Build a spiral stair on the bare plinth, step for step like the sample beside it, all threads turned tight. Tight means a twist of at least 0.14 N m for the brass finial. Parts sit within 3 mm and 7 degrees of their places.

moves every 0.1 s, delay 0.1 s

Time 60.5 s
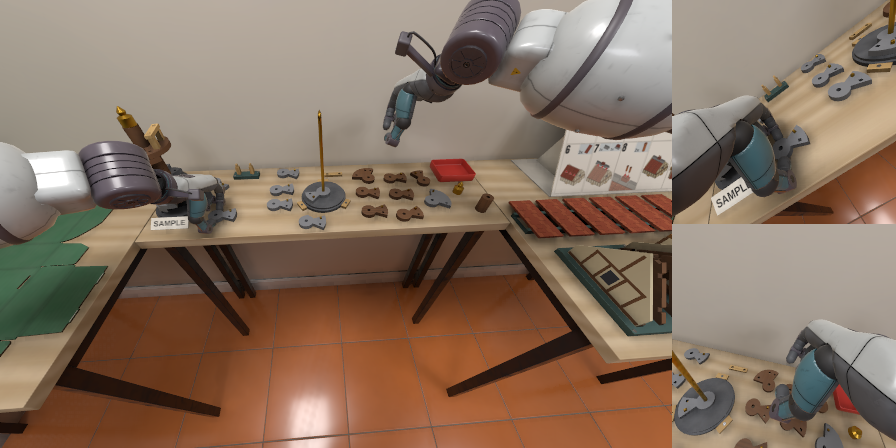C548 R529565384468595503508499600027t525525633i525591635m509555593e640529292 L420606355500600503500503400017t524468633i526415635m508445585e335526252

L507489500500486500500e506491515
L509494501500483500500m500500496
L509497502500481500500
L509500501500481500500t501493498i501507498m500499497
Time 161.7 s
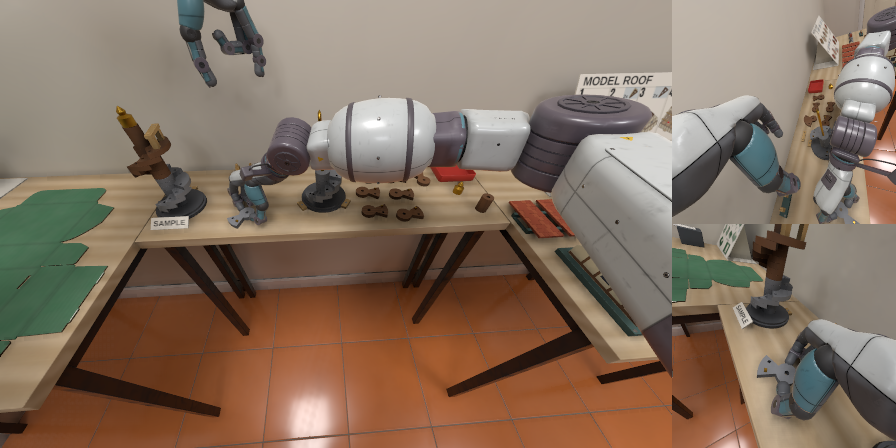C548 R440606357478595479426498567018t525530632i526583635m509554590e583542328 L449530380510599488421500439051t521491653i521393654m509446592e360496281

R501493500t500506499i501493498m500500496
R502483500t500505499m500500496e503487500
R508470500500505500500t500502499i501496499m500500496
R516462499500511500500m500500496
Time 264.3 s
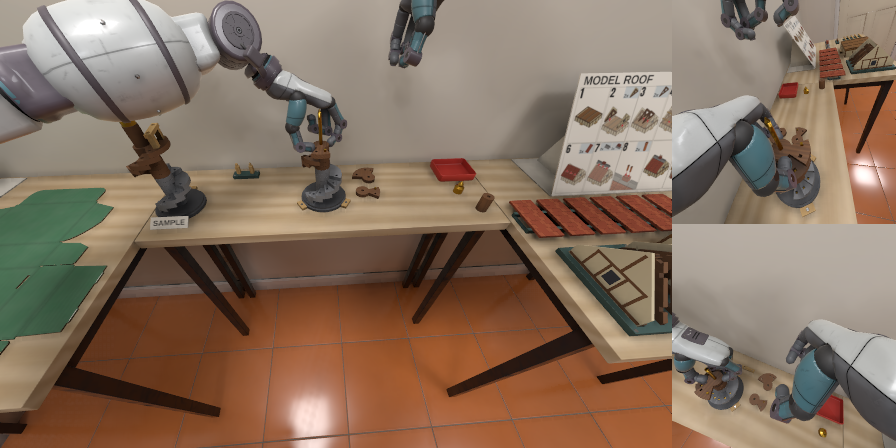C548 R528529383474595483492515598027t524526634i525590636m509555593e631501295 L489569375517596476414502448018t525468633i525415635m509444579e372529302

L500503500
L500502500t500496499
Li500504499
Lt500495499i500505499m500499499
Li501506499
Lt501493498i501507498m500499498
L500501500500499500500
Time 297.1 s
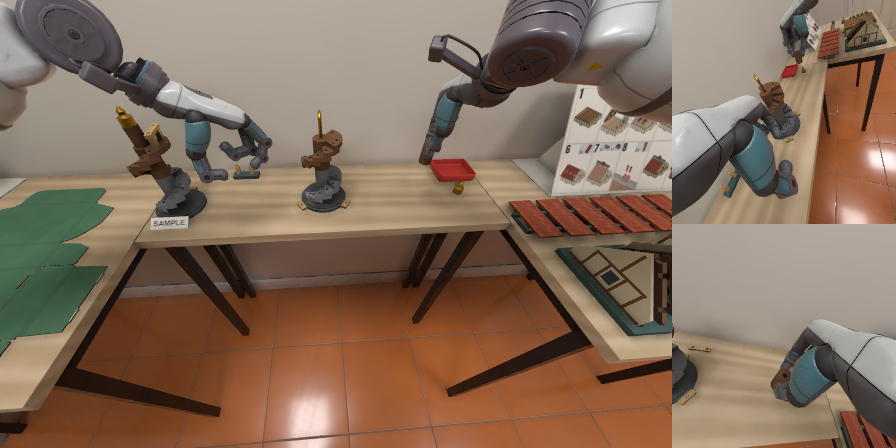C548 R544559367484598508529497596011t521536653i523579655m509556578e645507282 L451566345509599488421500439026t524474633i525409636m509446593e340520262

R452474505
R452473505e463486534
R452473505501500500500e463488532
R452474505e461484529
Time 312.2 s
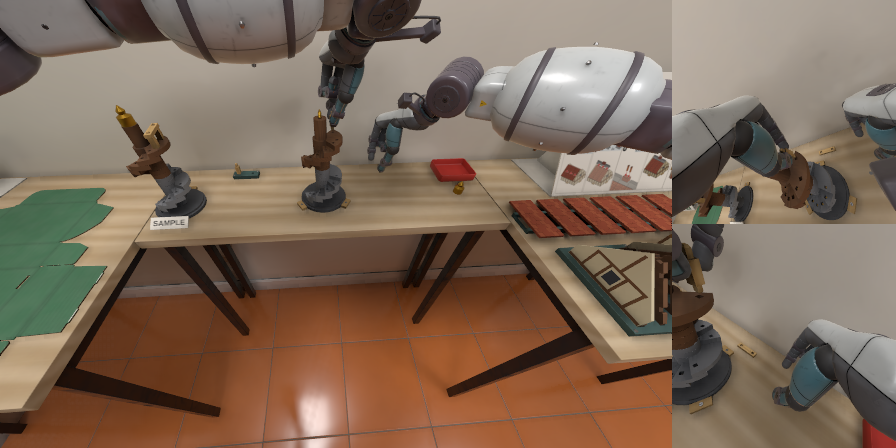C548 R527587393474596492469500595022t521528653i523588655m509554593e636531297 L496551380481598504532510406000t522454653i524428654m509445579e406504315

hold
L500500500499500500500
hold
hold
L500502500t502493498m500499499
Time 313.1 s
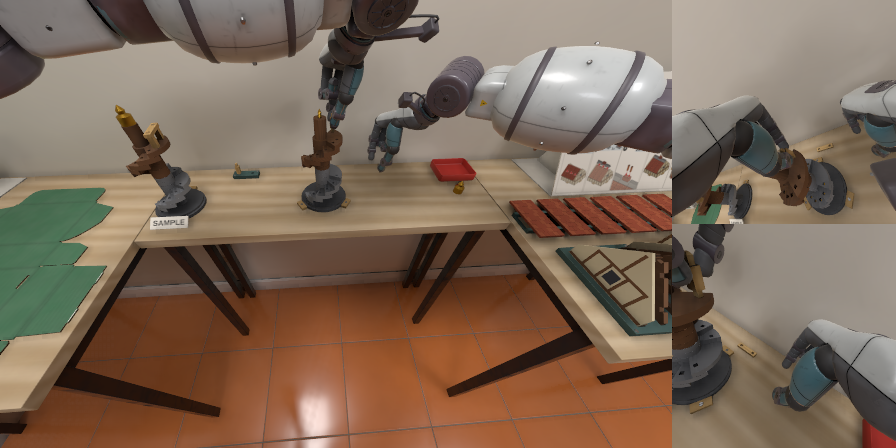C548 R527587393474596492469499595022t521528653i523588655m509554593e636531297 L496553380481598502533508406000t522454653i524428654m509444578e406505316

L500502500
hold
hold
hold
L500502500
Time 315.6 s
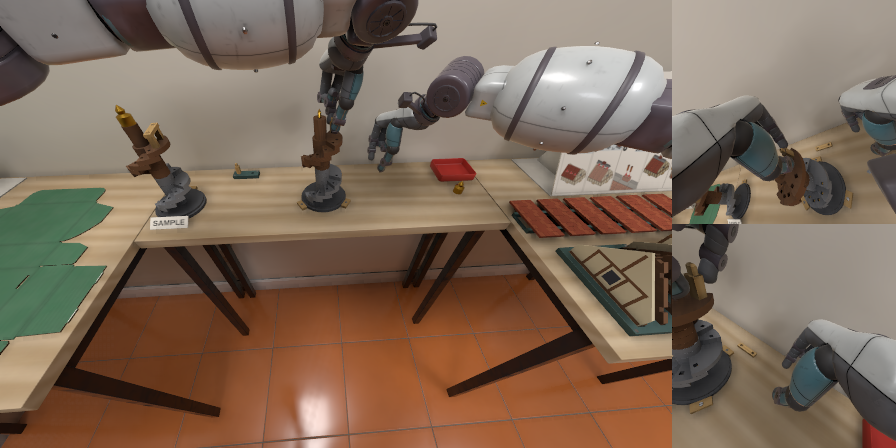C548 R527587393474596492469499595022t521528653i523588655m509554593e636531297 L496554380481598502533508406006t522461653i523423655m509445589e406506316

Lm500500503
hold
Lm500500502
L500496500t500501500i500499500
L500488500
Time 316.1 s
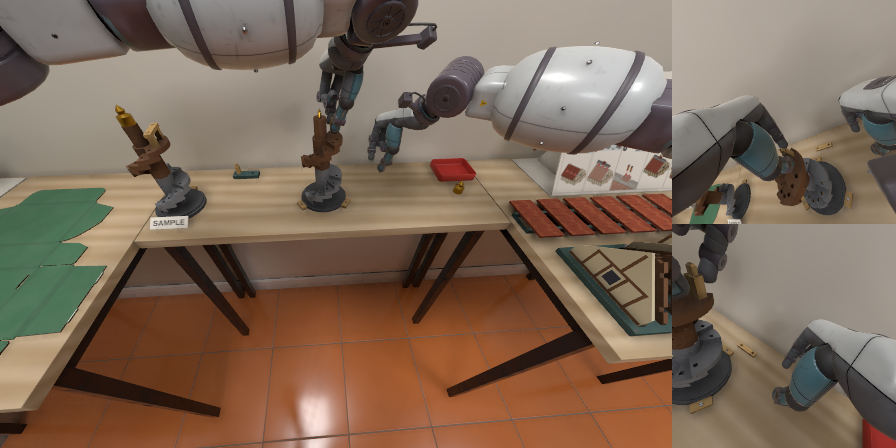C548 R527587393474596492469499595022t521528653i523588655m509554593e636531297 L496554380481598502533508406006t522461653i523423655m509446592e406506316

L499476497e500485496
L496464493e497480493
R500499500 L493454489e495474490
L490451486e493461483
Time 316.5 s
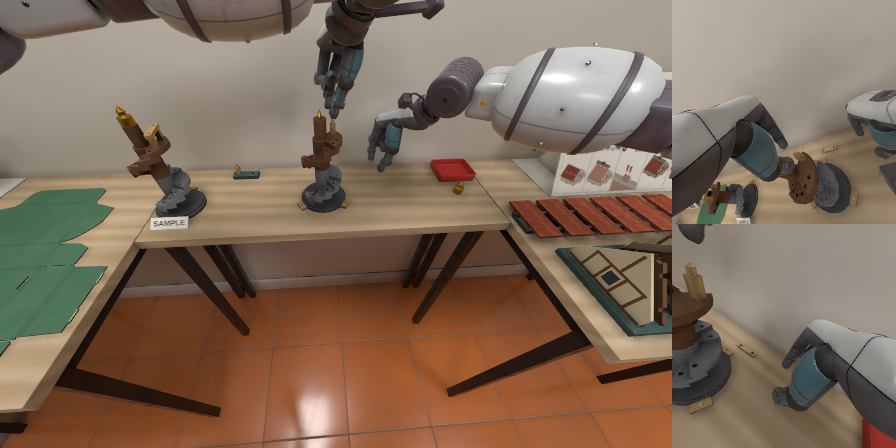C548 R527588393474596492469500595022t521528653i523588655m509554593e636531297 L494541378481598502533508406007t522462653i524422655m509446592e405499314

L485449486e489458479
L479452486e483471480
L469463490500501500500e474485481
L456480497501501500500e464497480
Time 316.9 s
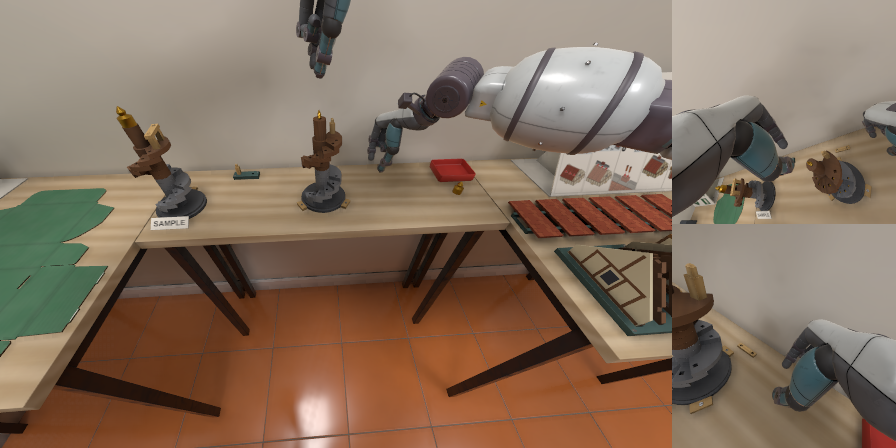C548 R527587393474596492469499595022t521528653i523588655m509554593e636531297 L485522372481598503532509406007t522462653i524422655m509446592e397486305

L449497502501501500500e458507480
L448511506501502500500e458514481
L450519508502502501500e459518481
L452523509e461521481
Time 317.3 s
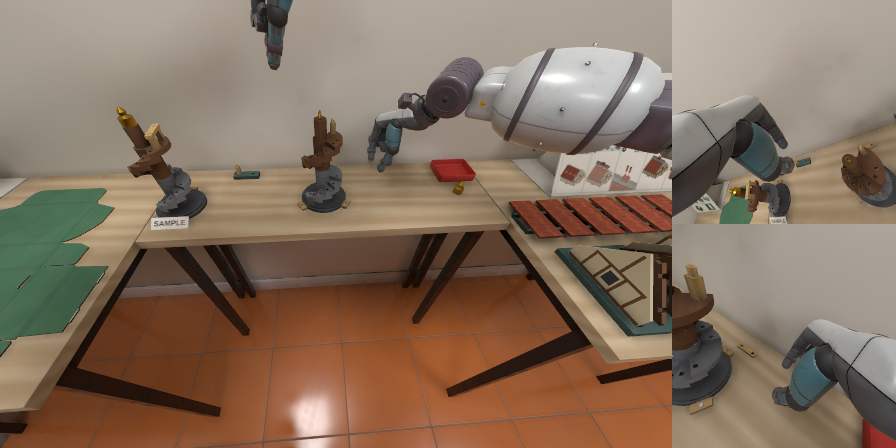C548 R527588393474596492469499595022t521528653i523588655m509554593e636531297 L464524374481598506529511405007t522462653i523422655m509446592e380491297

L452524510502501500500e464527483
L452523510502502500500e464530482
L452525510502502500500e466528480
L453526510502502500500e468523477
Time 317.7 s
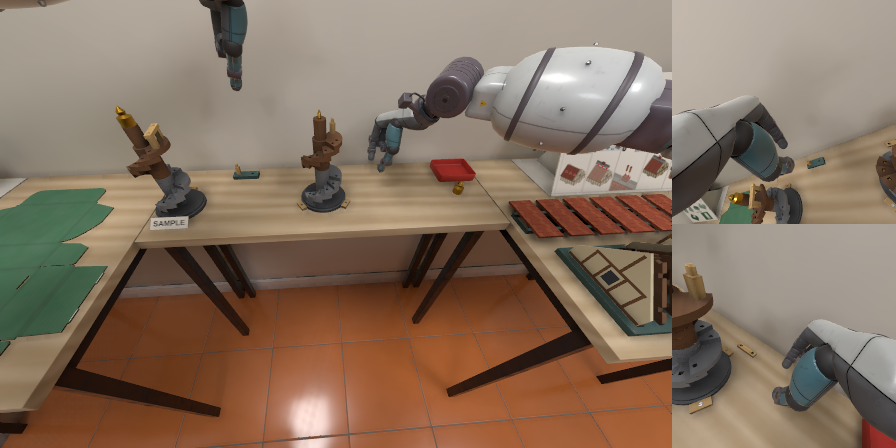C548 R527587393474596492469499595022t521528653i523588655m509554593e636531297 L444534379481598508527514405007t522462653i523422655m509446592e365502289

L456530510502502501500e471521477
L460534512503502501500e474524479
L465539513504503500500e479524482
L471544514504503500500
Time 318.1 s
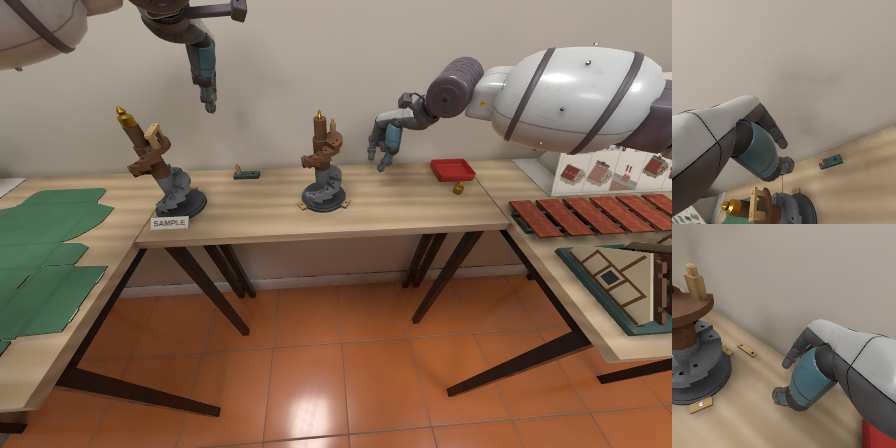C548 R527587393474596492469499595022t521528653i523588655m509554593e636531297 L427548384481597513524517404007t522462653i524422655m509446592e353512280

L477546515504504500500
L483550515504504500500e490525492
Re500500500 L487550515505504500500e492523494
L490550515505504500500e494524496
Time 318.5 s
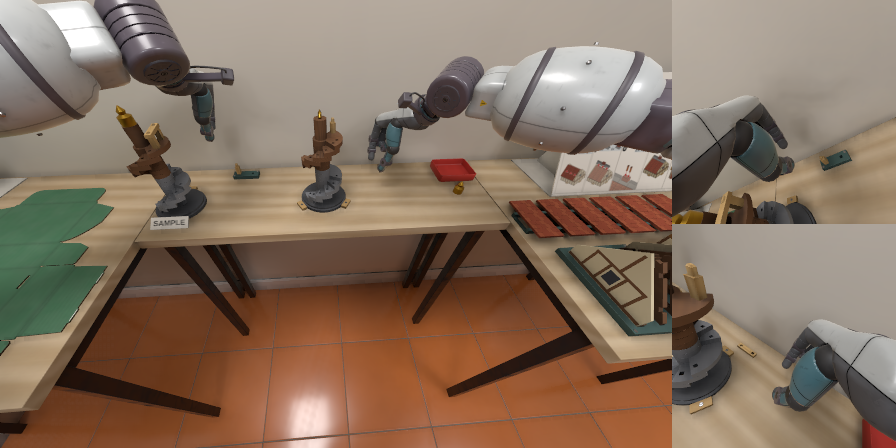C548 R527587393474596492469499595022t521528653i523588655m509554593e636531297 L419568391481596519519522404007t522462653i523422655m509446592e349522277

L491547514505504500500e496522497
L492538512504503500500
L495526508503502500500
L497519504502501500500
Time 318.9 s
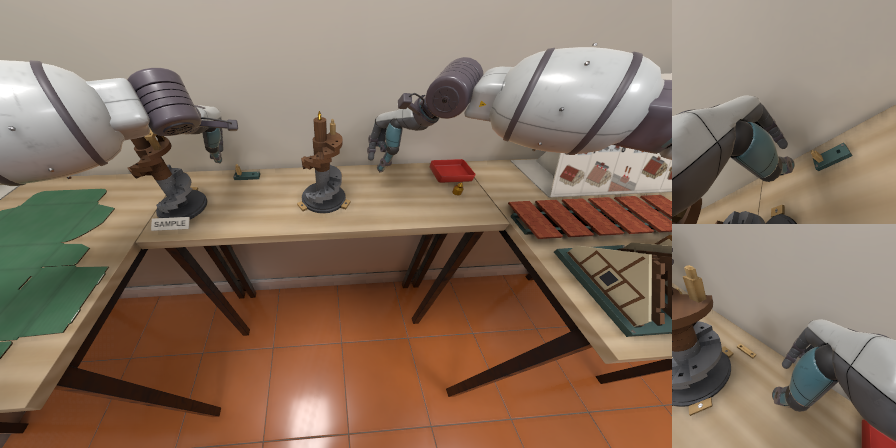C548 R527588394474596492469500595022t521528653i523588655m509554593e636531297 L415586396482595524514527405008t522462653i523422655m509446592e348531276

L499509504
L499505502
L500502501
hold
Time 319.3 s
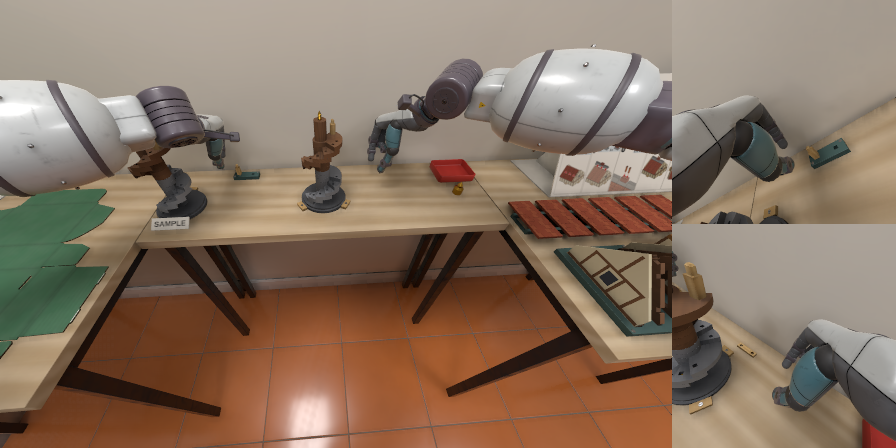C548 R527588393474596492469499595022t521528653i523588655m509554593e636531297 L415588397482595525514528405008t522462653i523422655m509446592e347532276

hold
L508502502501501499500
L517505503
L522512503e510503514
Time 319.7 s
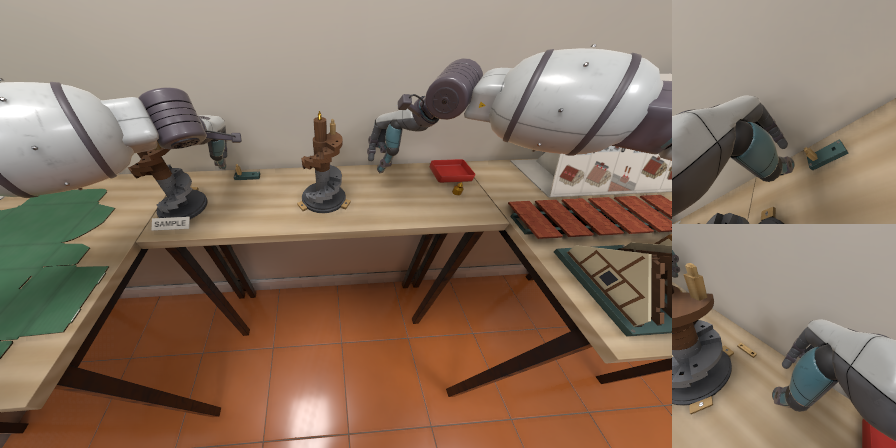C548 R527588394474596492469499595022t521528653i523588655m509554593e636531297 L418589398483595526514529405008t522462653i523422655m509446592e349533278

L521517504e511504515
L514517503e508506511
L505515501e503506504
L500509499
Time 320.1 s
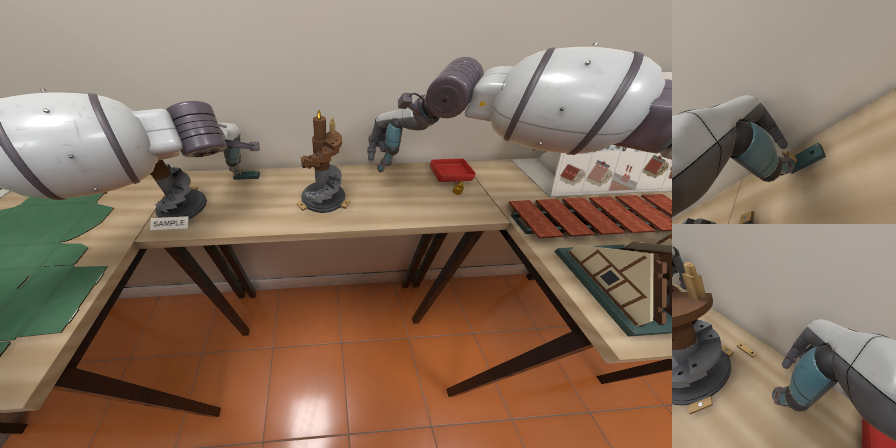C548 R527588393474596492469500595022t521528653i523588655m509554593e636531297 L424596399483595526514528405008t522462653i523422655m509446592e352535282

L499503499
hold
hold
hold
hold
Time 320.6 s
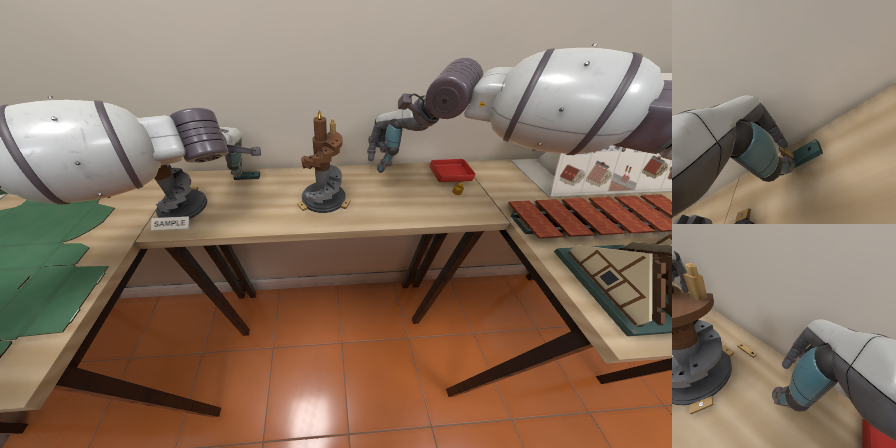C548 R527588393474596492469499595022t521528653i523588655m509554593e636531297 L424597399483595526514529405008t522462653i523422655m509446592e352535282

L500500500t500498500i500501500
Lt499495500i500504500
hold
Lt500495500i501504500
Lt500496500i500504500
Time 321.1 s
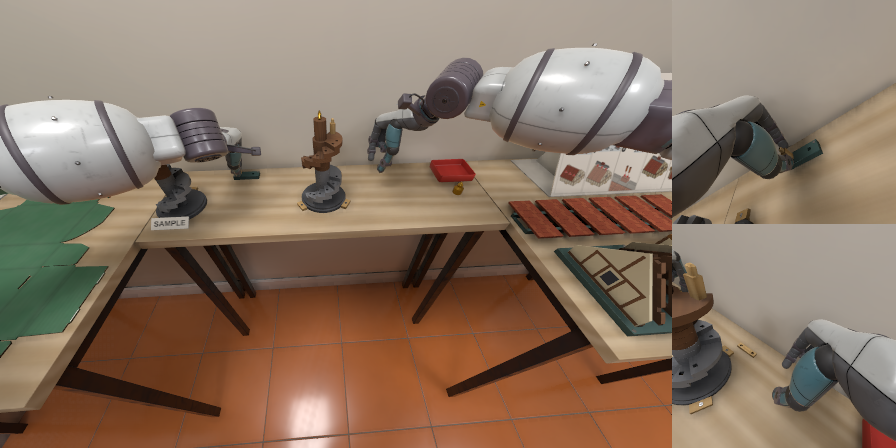C548 R527588393474596492469499595022t521528653i523588655m509554593e636531297 L424597399483595526514529405001t521457653i524426655m509446592e352535282

Lt500496500i500504500
Lt500498499i500501499
Lt501495498i501505498m500500498
Lt501492497i501507497m500501496
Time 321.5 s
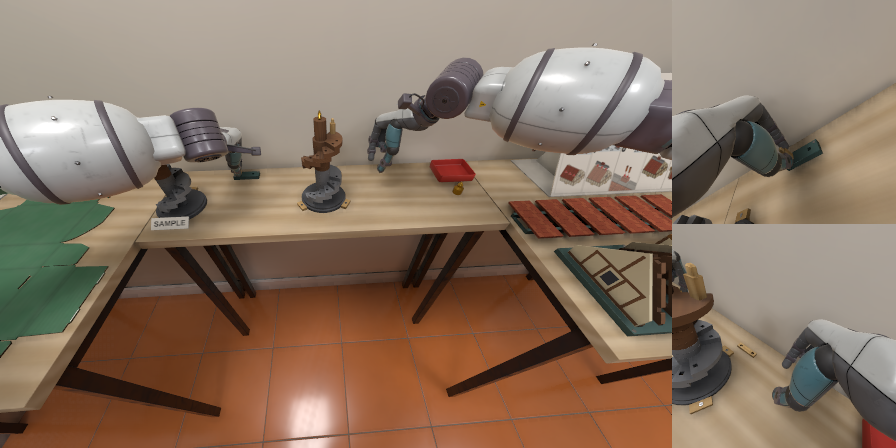C548 R527588393474596492469499595022t521528653i523588655m509554593e636531297 L424597399483595526514529405000t521455653i524427654m509446592e352535282

Lt501493498i501507498
Lm500500496
Lm500500496
Lt501493498m500500496
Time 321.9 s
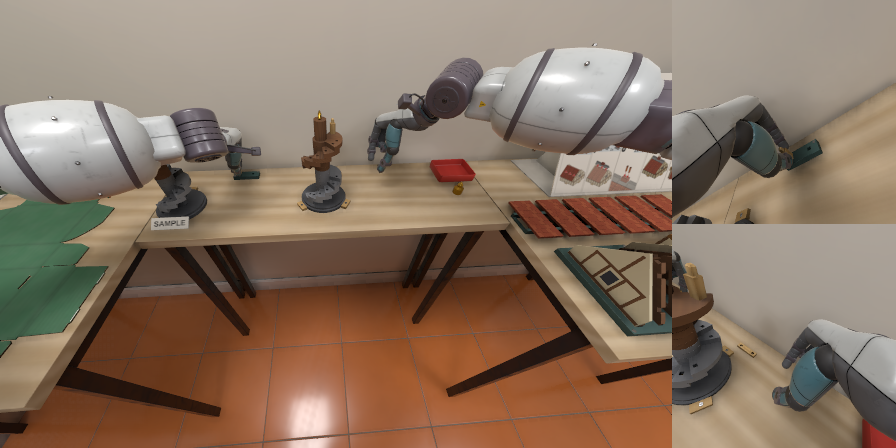C548 R527588393474596492469499595022t521528653i523588655m509554593e636531297 L424597399483595526514529405000t521455653i524428654m509446587e352535282

Lm500500496
hold
L500499501m500500496
L500492500
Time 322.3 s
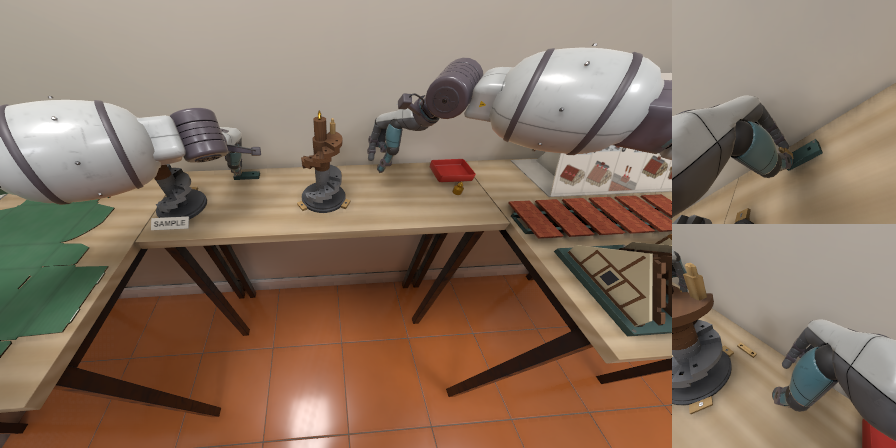C548 R527588393474596492469499595022t521528653i523588655m509554593e636531297 L424597399483595526514529405000t521455653i524428654m509446582e352535282

L502483499
L510472494m500499498
L520465488499499500500e504484505
L531464482499498500500e510481511
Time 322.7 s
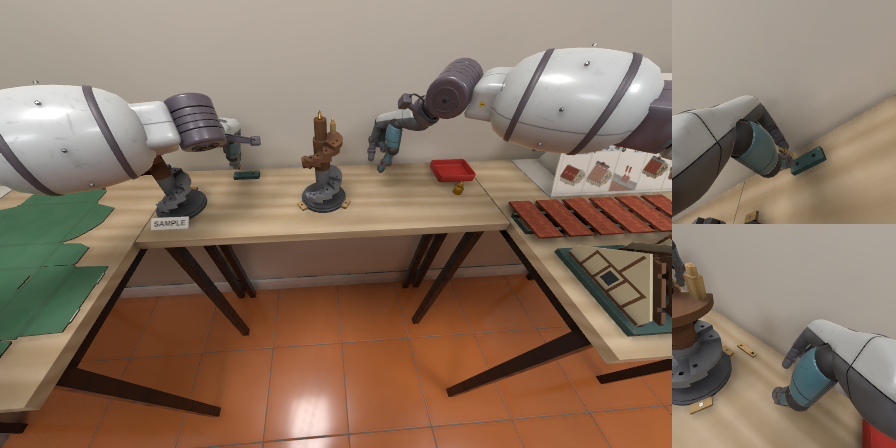C548 R527587393474596492469499595022t521528653i523588655m509554593e636531297 L428586396483595526514529405000t521455653i524428654m509445579e353531283

L538468478499498500500e513482514
L541470476500498500500e516482516
L541472476500498500500
L541471476499497500500
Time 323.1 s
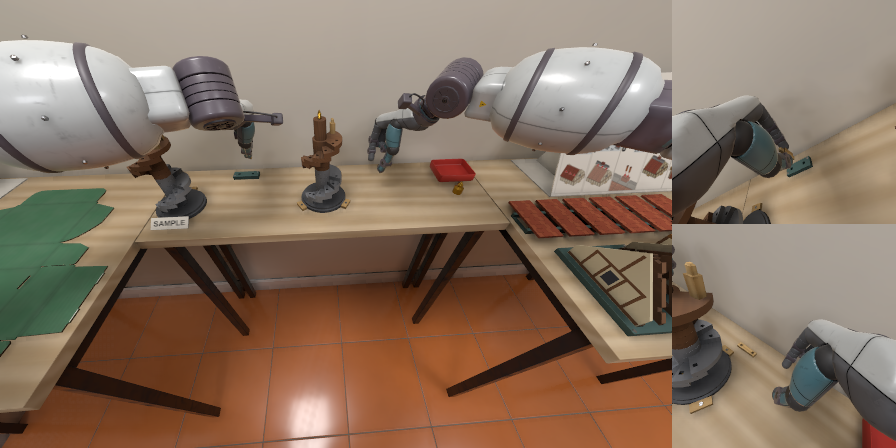C548 R527588393474596492469499595022t521528653i523588655m509554593e636531297 L444573386483595526517529406000t521455653i524428654m509445579e358524288

L541472476e522482520
L541471476499498500500e524481520
L541470476499498500500e527479521
L541470476499497500500e530478521
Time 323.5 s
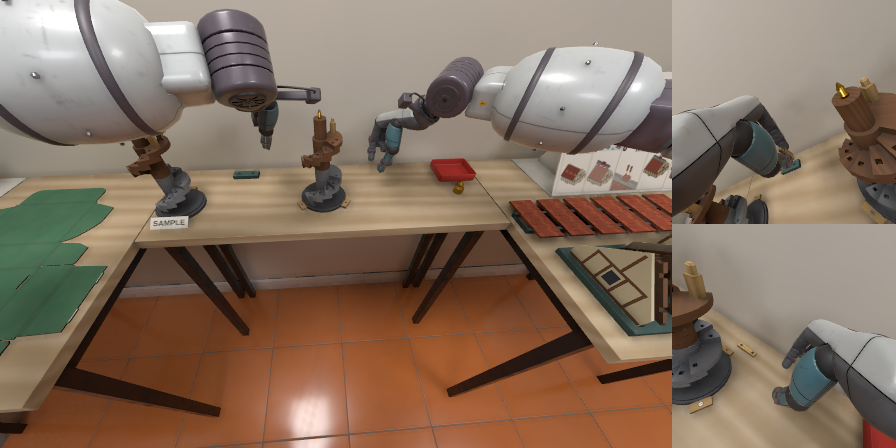C548 R527587393474596492469500595022t521528653i523588655m509554593e636531297 L461560376482595525520528406000t521455653i524428654m509445579e368517296

L542471475e532479521
L542471476499498500500e533479520
L542471477499497500500e537477520
L543473479499497500500e541468517
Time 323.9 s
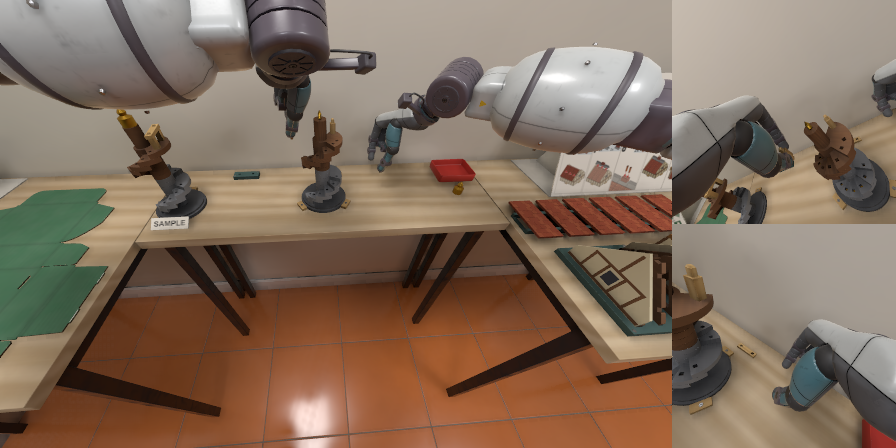C548 R527588393474596492469500595022t521528653i523588655m509554593e636531297 L478548366482595524523528407000t521455653i524428654m509445579e381508304

L544475484499497500500e545462514
L543486500500495500500e547469515
L539501515500495500500e547476514
L525513524499496500500e533487510
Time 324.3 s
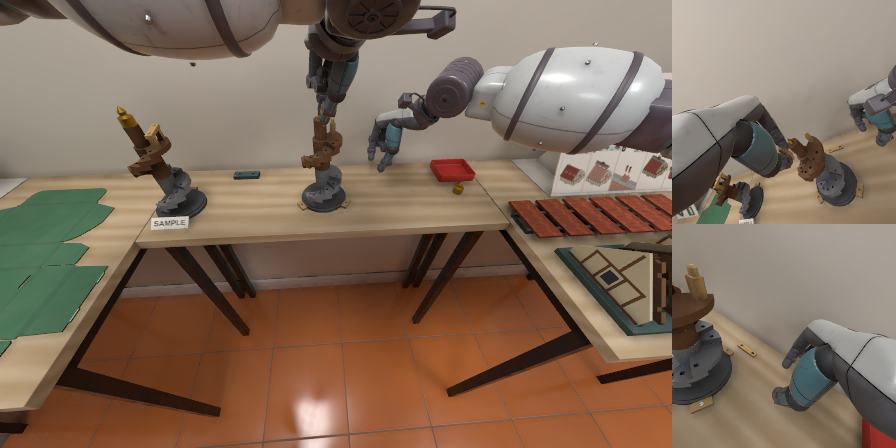C548 R527587393474596492469499595022t521528653i523588655m509554593e636531297 L495543365480595523529528408000t521455653i524428654m509445579e400495311

L511519522499497500500e518501508
L502518514e508508506
L500513506
L500507501
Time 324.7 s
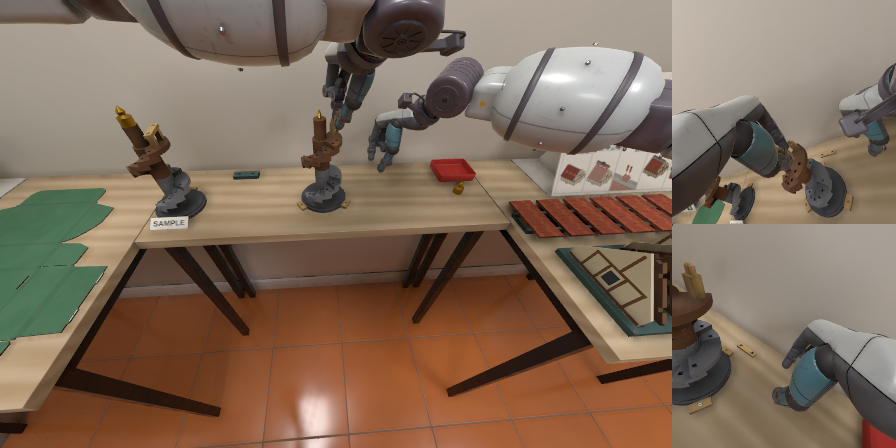C548 R527588393474596492469500595022t521528653i523588655m509554593e636531297 L499549371479596521532526409000t521455653i524428654m509445579e406496313

L501503500
L500502500501500499500
hold
hold
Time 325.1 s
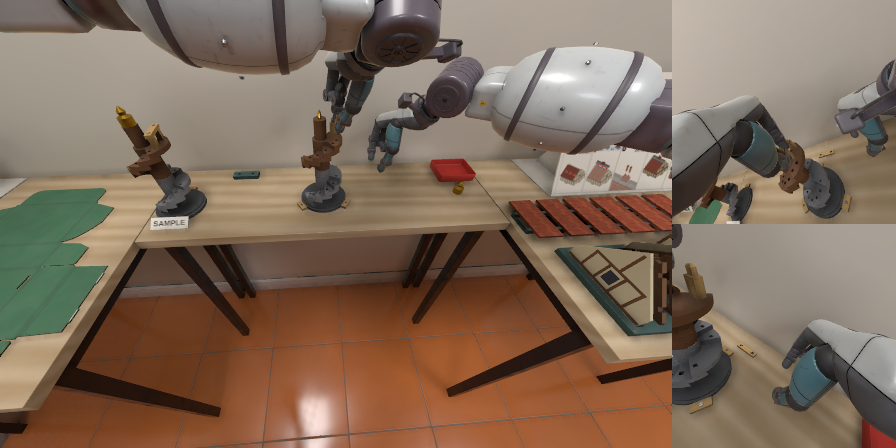C548 R527587393474596492469499595022t521528653i523588655m509554593e636531297 L499550371480596522532527409000t521455653i524428654m509445579e405497313

hold
L500502501498500500500
L499505501496499500500
L499506502495498500500
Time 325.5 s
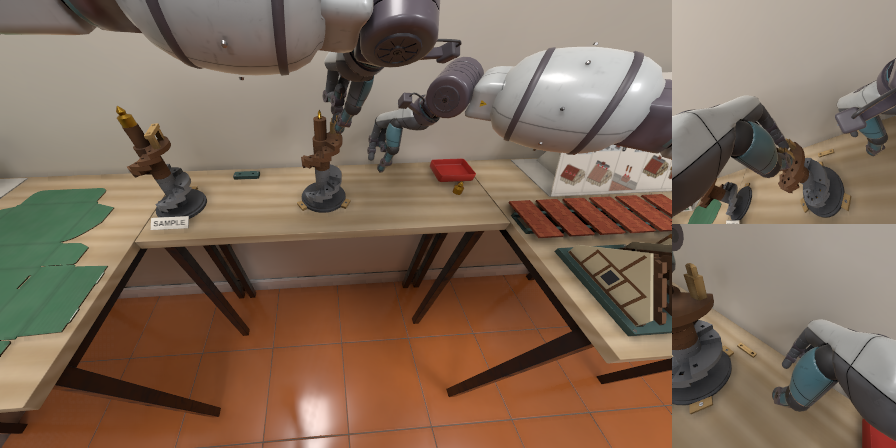C548 R527587393474596492469499595022t521528653i523588655m509554593e636531297 L498551371480596519532525409000t521455653i524428654m509445579e405497313

L499504502496499500500
L500502501497499500500
L500501500
L500501500
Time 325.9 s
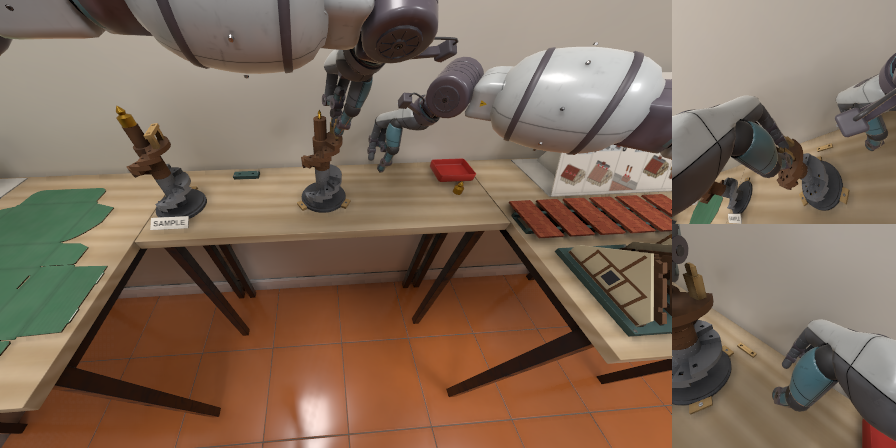C548 R527587393474596492469499595022t521528653i523588655m509554593e636531297 L498553371480597514534520408000t521455653i524428654m509445579e406498314

hold
hold
hold
L499503500
L499505499
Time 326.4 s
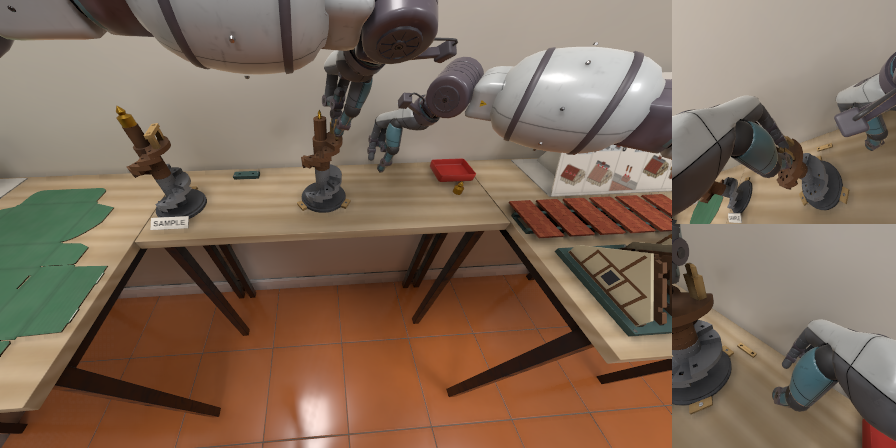C548 R527587393474596492469499595022t521528653i523588655m509554593e636531297 L498553371480597514534521408000t521455653i524428654m509445579e406499314

L499505499
L500503500
hold
hold
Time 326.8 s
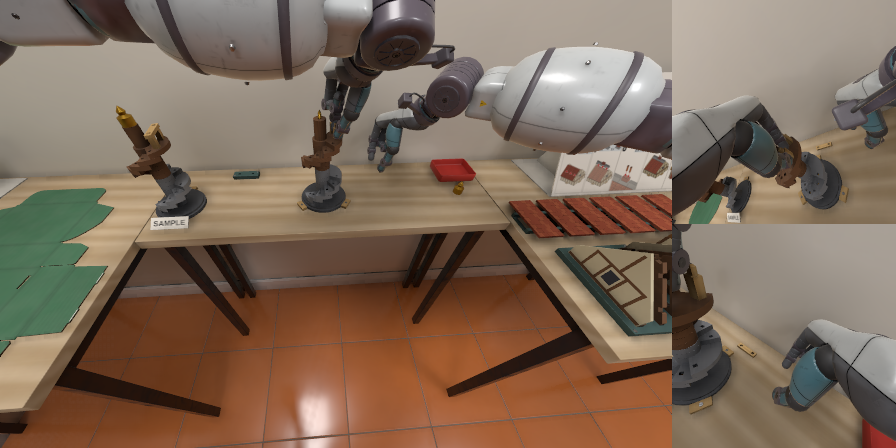C548 R527587393474596492469499595022t521528653i523588655m509554593e636531297 L498555371480597514534521408000t521455653i524428654m509445579e406499314

hold
L500501500
L500503500
hold
hold
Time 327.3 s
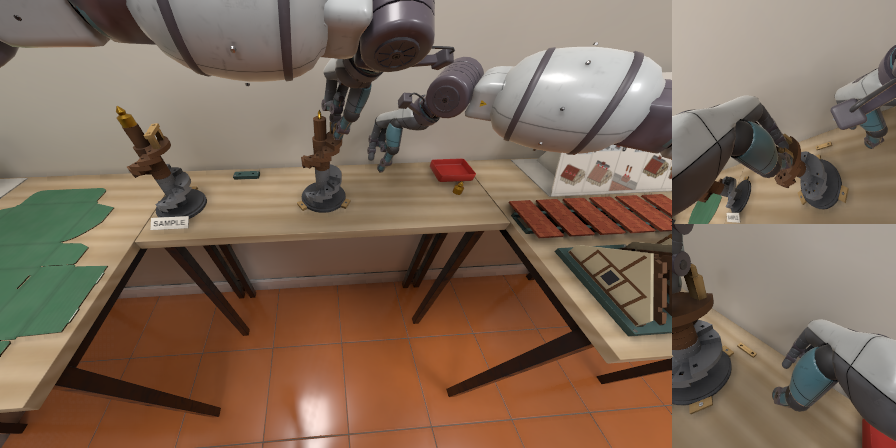C548 R527587393474596492469499595022t521528653i523588655m509554593e636531297 L498555371480597514534521408000t521455653i524428654m509445579e406500314

L500500500
hold
hold
Lt500496499i500503499
L500501500t500501500i500501500
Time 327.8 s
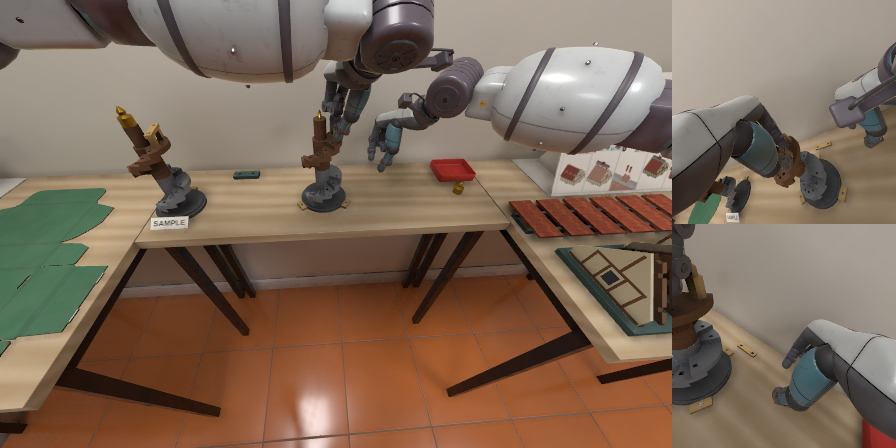C548 R527587393474596492469499595022t521528653i523588655m509554593e636531297 L498556371480597514534521408000t521455653i524428654m509445579e406500314

Li500499500
hold
Lt500501500i500499500
Li500498500
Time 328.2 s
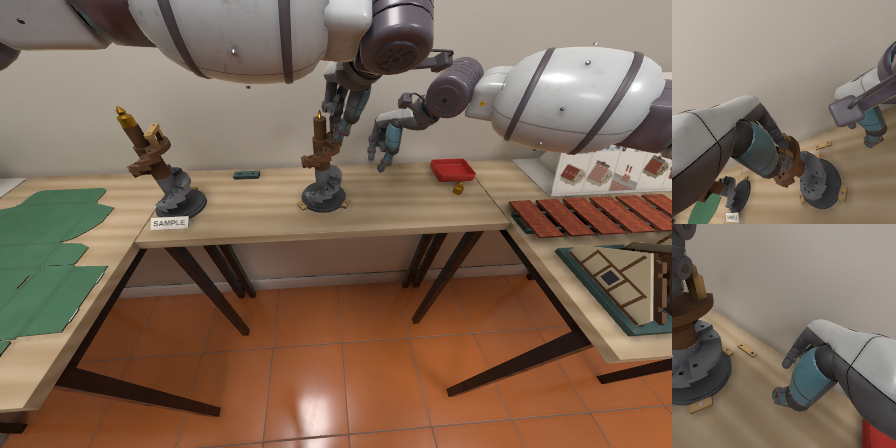C548 R527587393474596492469499595022t521528653i523588655m509554593e636531297 L498556371480597514534521408001t521457653i524426654m509445579e406500314

Lt500503500i499497500
Lt500502500
Lt501503500i500499500m500499504
Lt500502500m500501505
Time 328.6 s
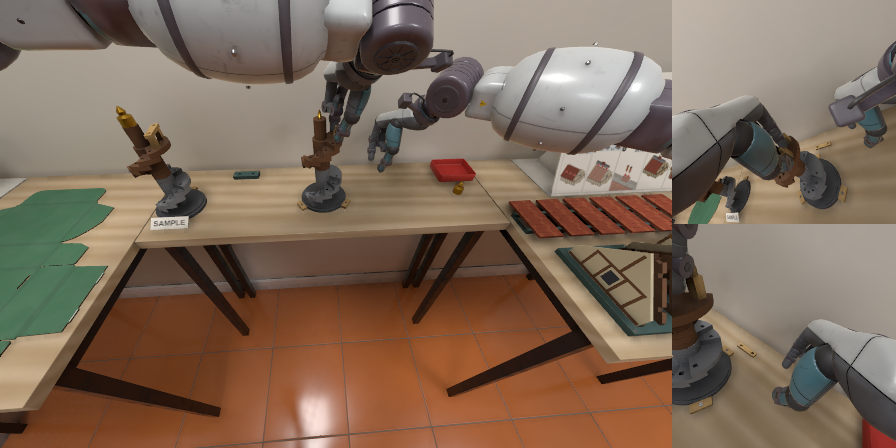C548 R527587393474596492469499595022t521528653i523588655m509554593e636531297 L498556371480597514534521408005t521459653i524423655m509445580e406500314

Lt500502500i500499500m500501510
hold
Lm499499505
Lm499500503
